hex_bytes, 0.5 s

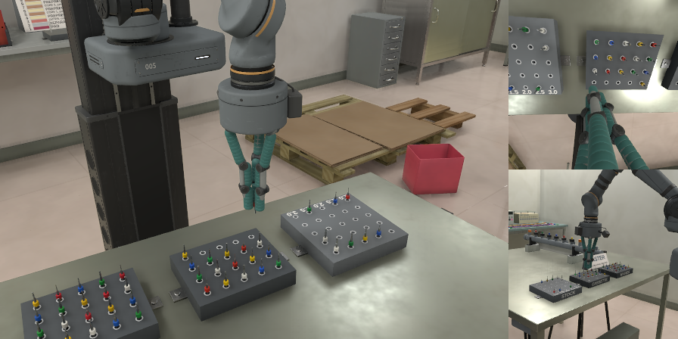R -4 384 629, 0 100 1, -29 1 -96, 6. Camera 484, -1 46 89, 100 1 0

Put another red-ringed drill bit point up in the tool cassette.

4E2ACF8EC800800800FFF
